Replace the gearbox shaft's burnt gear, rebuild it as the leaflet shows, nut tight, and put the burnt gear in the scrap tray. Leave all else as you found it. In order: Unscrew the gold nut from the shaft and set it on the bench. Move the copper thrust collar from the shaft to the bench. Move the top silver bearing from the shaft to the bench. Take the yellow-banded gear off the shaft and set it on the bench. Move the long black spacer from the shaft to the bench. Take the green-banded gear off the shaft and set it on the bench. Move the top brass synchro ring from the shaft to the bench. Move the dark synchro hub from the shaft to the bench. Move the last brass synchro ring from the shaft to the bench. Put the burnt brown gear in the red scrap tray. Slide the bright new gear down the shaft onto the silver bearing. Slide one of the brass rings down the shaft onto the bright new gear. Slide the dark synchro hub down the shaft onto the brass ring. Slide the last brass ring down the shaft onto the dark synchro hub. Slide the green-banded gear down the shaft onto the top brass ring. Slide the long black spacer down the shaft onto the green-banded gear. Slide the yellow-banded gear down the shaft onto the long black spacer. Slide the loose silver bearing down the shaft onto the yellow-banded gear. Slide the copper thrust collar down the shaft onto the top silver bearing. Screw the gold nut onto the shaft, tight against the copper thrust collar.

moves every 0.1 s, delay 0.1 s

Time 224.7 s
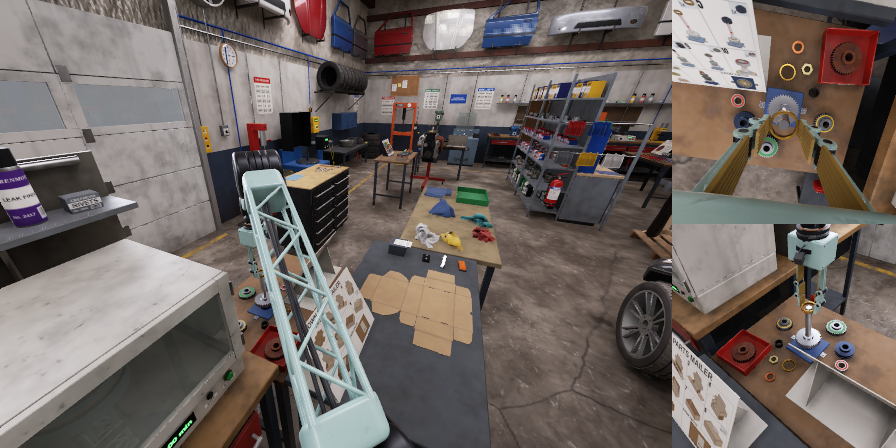C525 R406691507500600498460499408055e447545415

R500555500
R500553500
R501545499
R501536500
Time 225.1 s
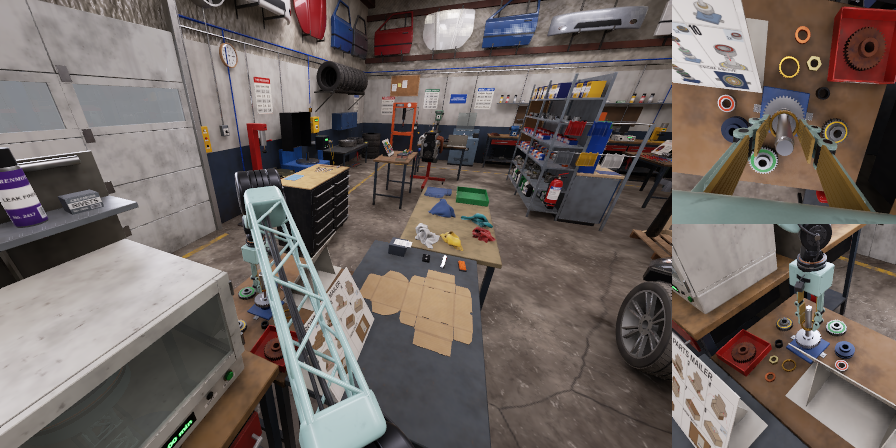C525 R406713507501600499460499408055e445559419

R500523500
R500515500
R500507500
hold
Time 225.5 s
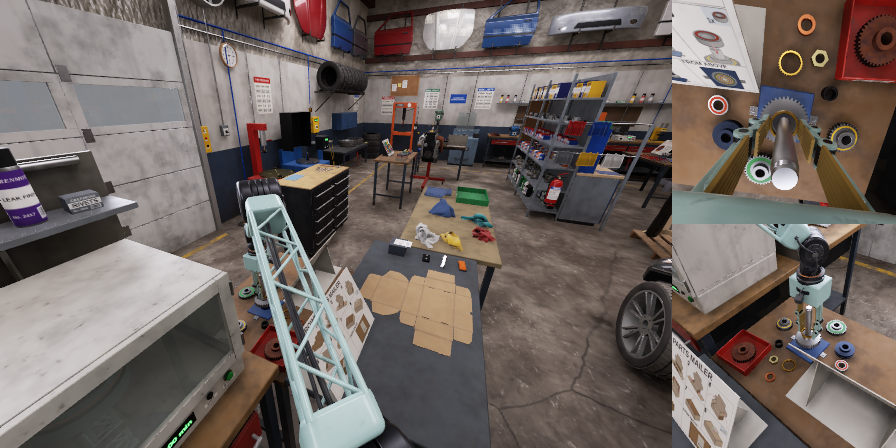C525 R406723507500600499460500408055e444566422

hold
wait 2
R500502499
R500504499
R500505500
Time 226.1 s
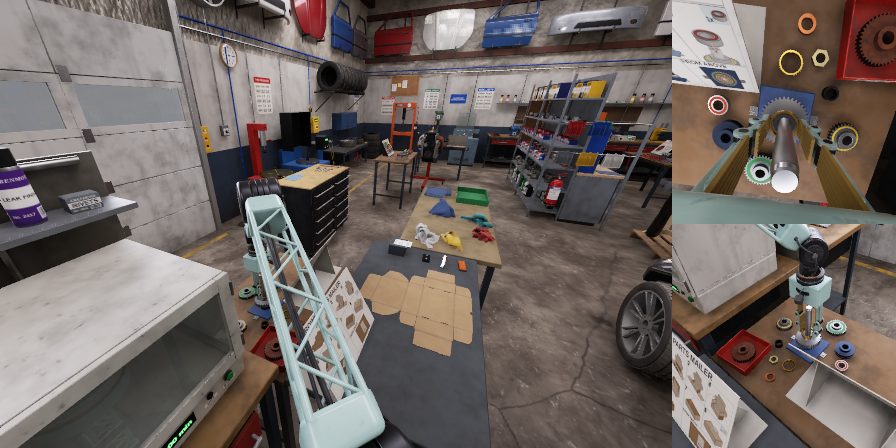C525 R406723507500600500460500408055e444566422

R500504500
R500504500
R500505500
R500505500
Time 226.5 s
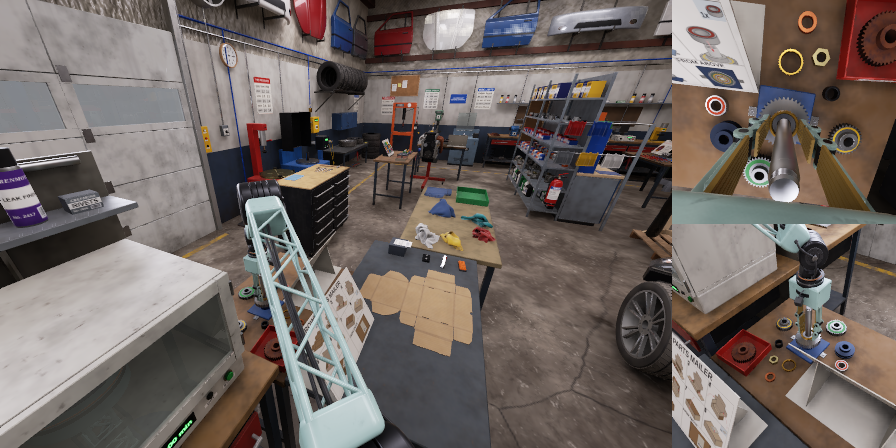C525 R406725507500600500460500408055e444568422

R500504500
R500502500
hold
hold
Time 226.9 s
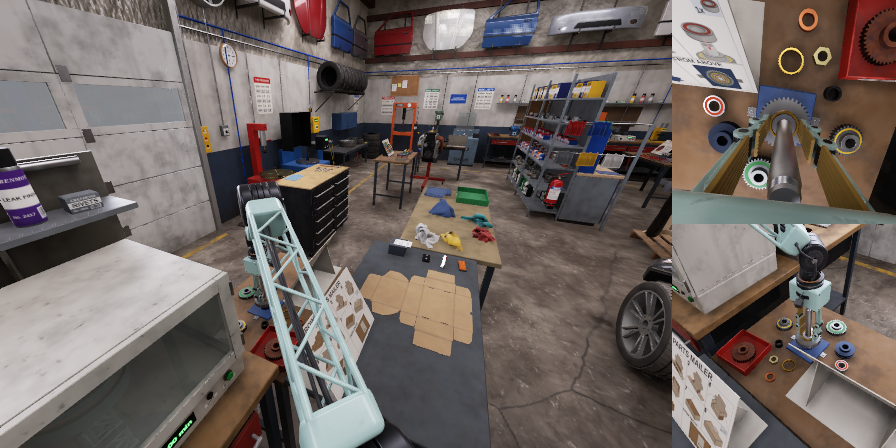C525 R406727507500600500460500408055e443569422

R501500500500500500515
hold
R500500500
hold
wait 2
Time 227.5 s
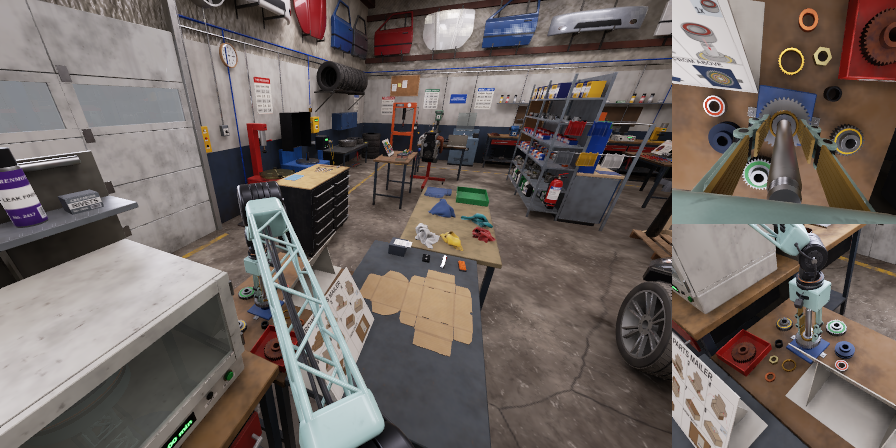C525 R406727507500600500460500408059e443569422

hold
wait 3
R500494500
R500486500
R500471500
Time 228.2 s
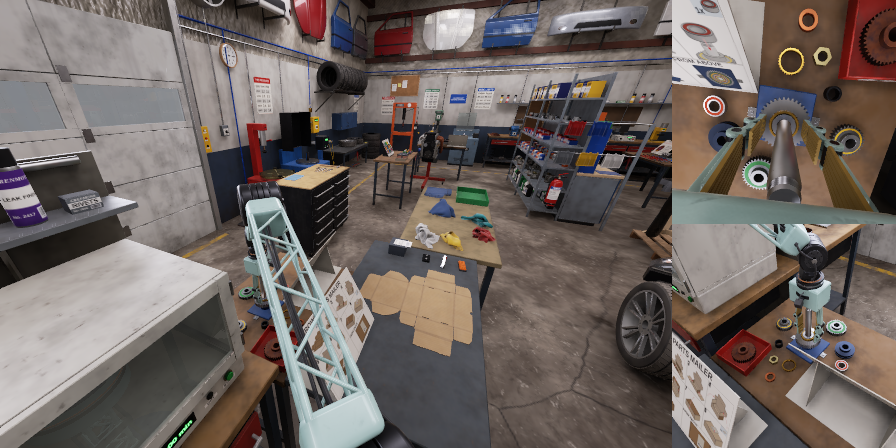C525 R406726507500600500460500408071e444568422

R500459500
R500448500
R500444500
R500442500
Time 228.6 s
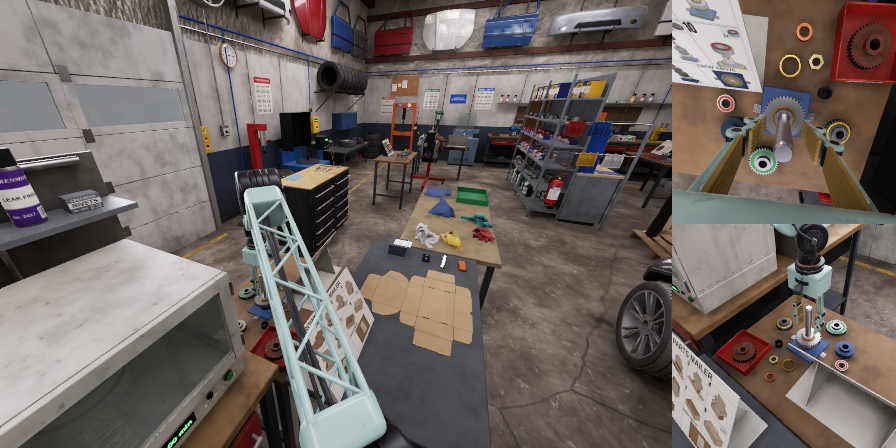C525 R406710507500600501460501408071e445556419

R500443500499500499531
R500447502499500500500
R499455507499502501500
R499468522500506502500
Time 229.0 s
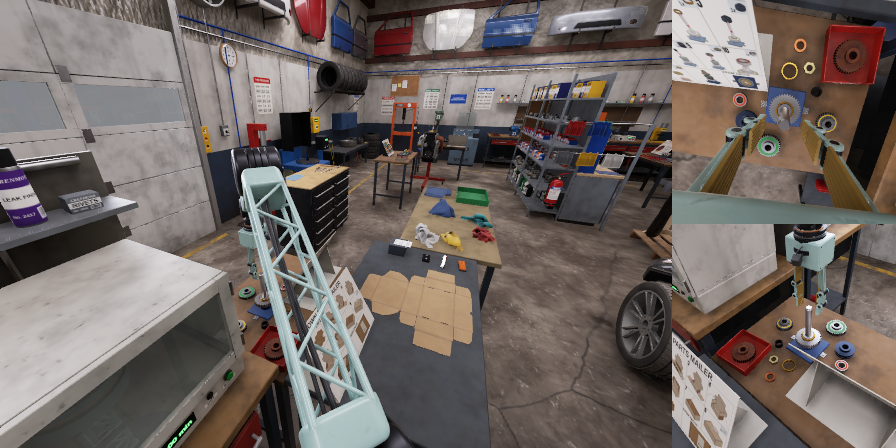C525 R406687507499600501460501408072e448542413

R497483537501510504500
R496501549502513506500
R496514553503515507500
R496529550505515507500
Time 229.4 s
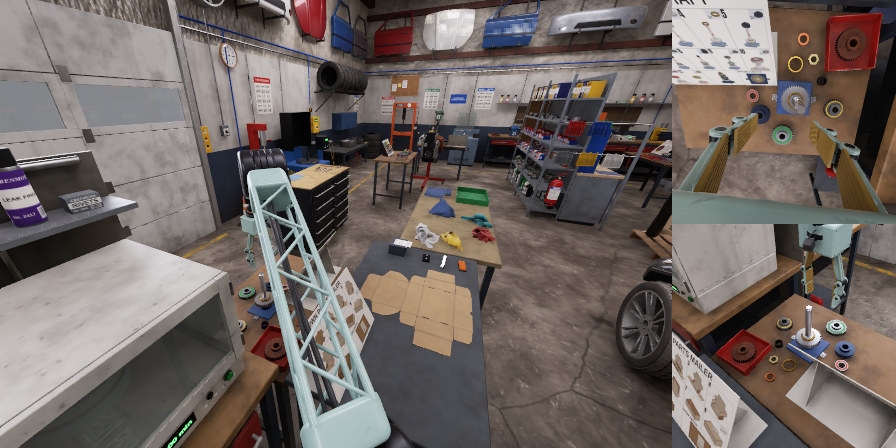C525 R405678520495600503449500414102e450547417

R496540545506513506500
R496548536506510505500
R497553529505507504500
R498557521505505503500
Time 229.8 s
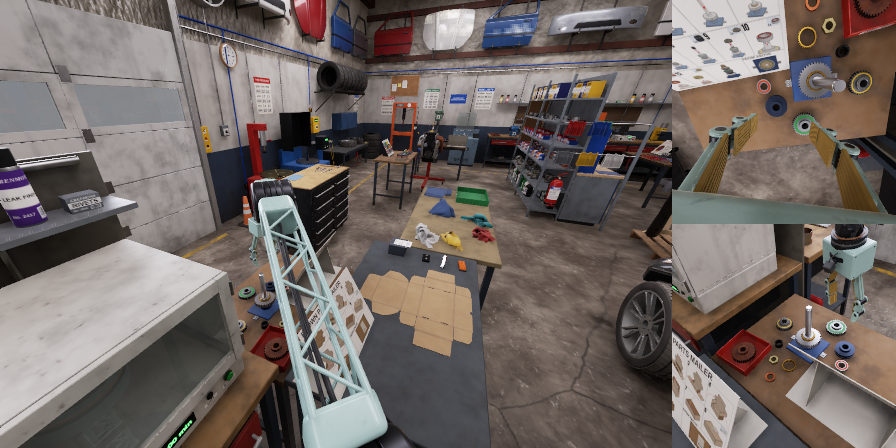C525 R403692538489599508434499425102e452571426

R499558516505504503500
R499558511504503502500
R499556508503502502500
R499549505503502501500
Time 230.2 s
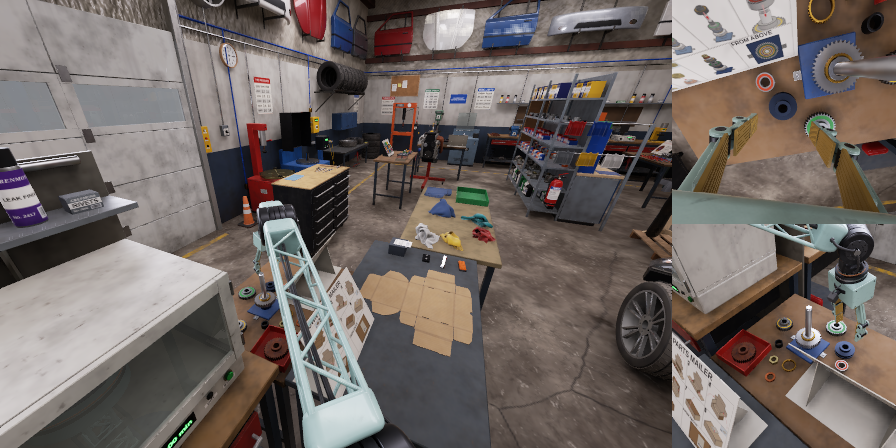C525 R403715545487599511429499429102e452592431

R499539503503501501500
R499526502
R500517501
R500508500
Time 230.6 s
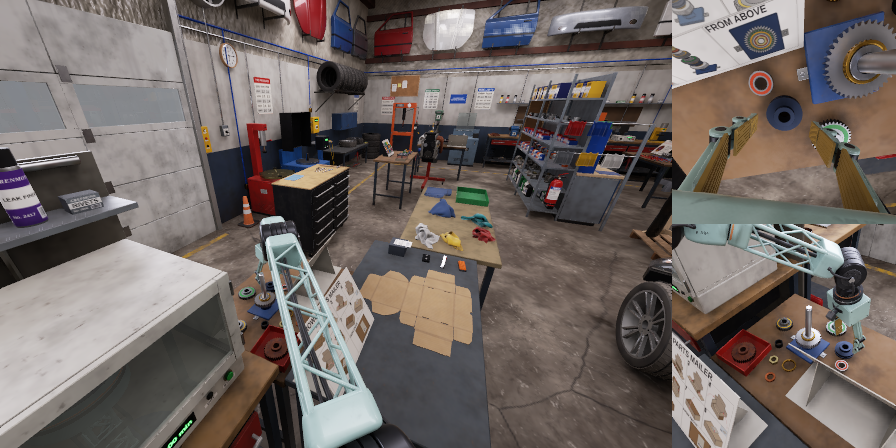C525 R403731546487598513429500430102e452606431

hold
hold
hold
R500505500
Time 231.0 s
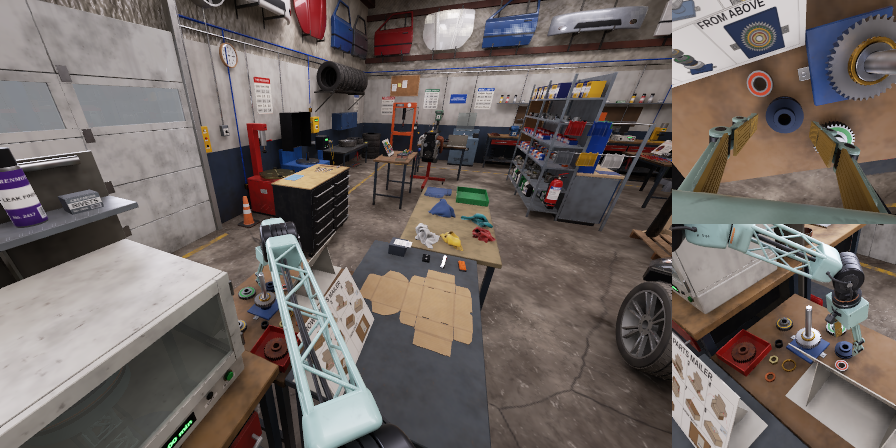C525 R403733546486598514429500430102e452606431

R500511500
R500519500
R500522500
R500519500
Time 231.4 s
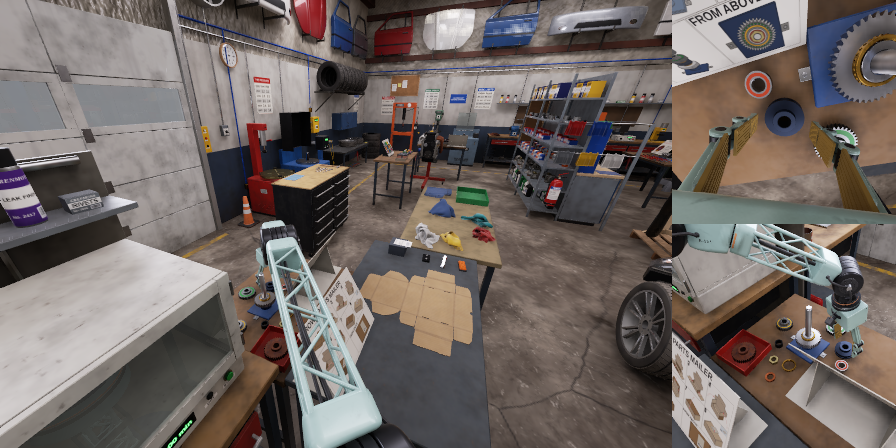C525 R403737546486598514429500430102e452610432

R500512501
R500504501
hold
hold
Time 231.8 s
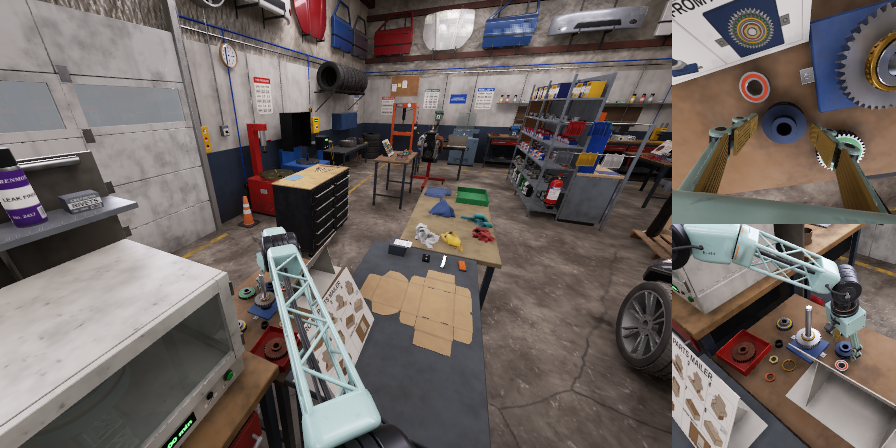C525 R403743546486598514429500430102e452616432

R500499500500500500466
hold
hold
hold
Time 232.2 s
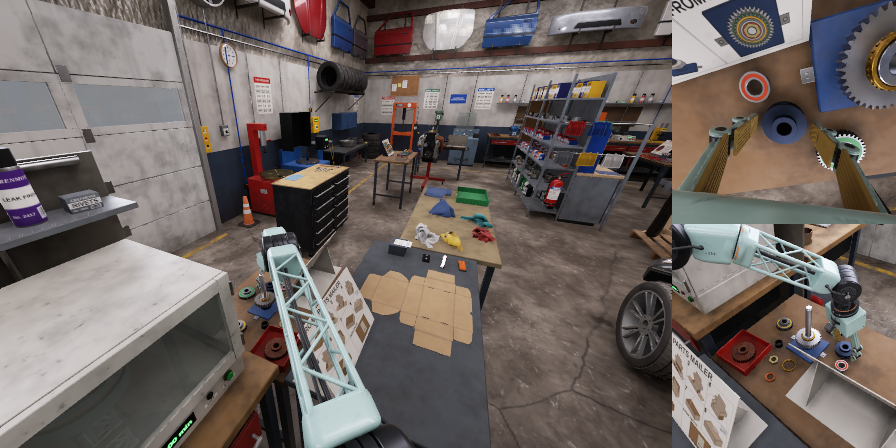C525 R403743546486598514429500430100e452616431

hold
hold
hold
hold
R500495500
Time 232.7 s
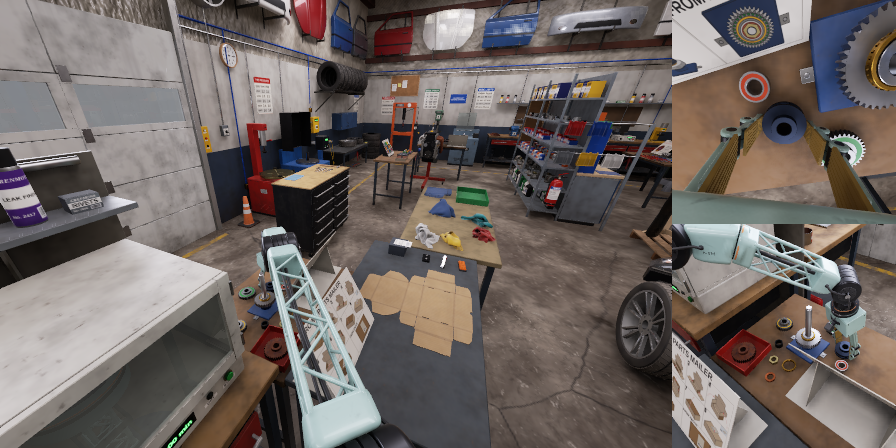C525 R403743546486598514429500430081e452616432

R500487500
R500472500
R500457499
R500443498
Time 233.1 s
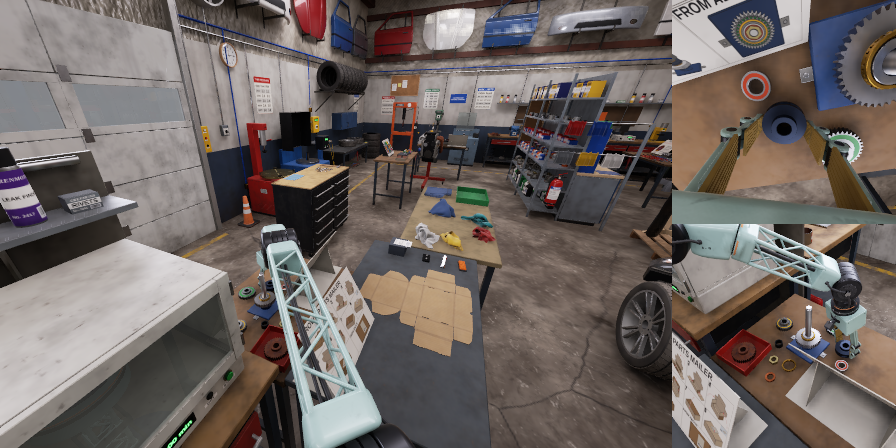C526 R403739546486598514429500430081e452610431

R501438496499499500500
R501436493499498500500
R502438489498497499500
R501440483498495499500
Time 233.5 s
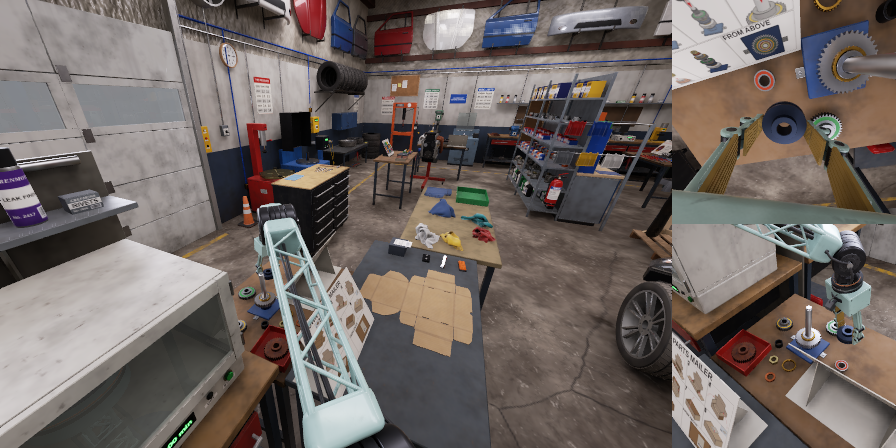C525 R403716545485598515429500429081e452586430

R502442478499493499500
R502446471499492500500
R503450464498490499500
R503458456497488499500
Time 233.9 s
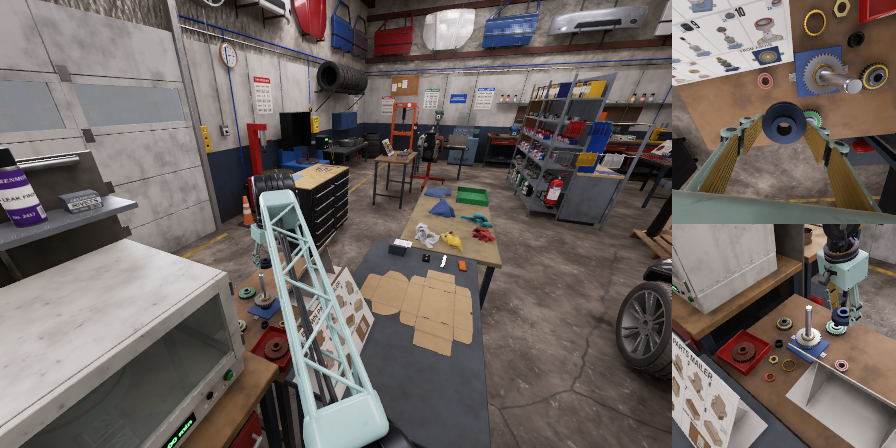C525 R403693536484598515436501423081e454560423

R504465452497486499500
R504476451498486499500
R504487454497486499500
R502503465497490499500
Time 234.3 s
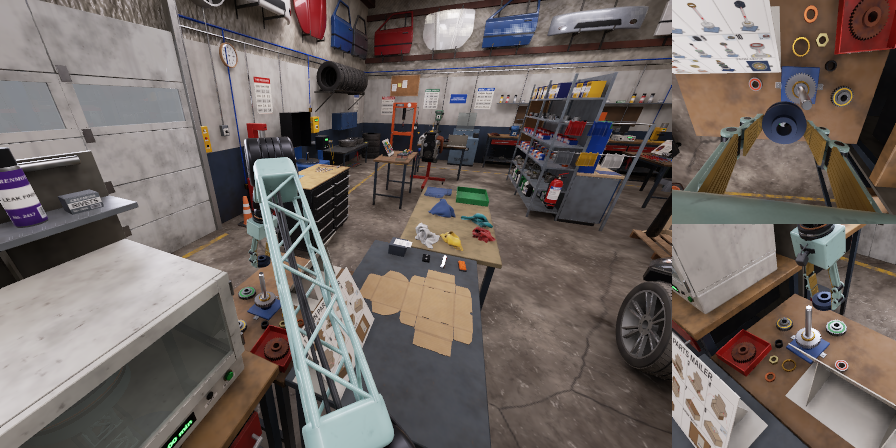C525 R405679517482598513451502413081e456534413

R501515479497493499500
R500518491
R500512498
R500504499
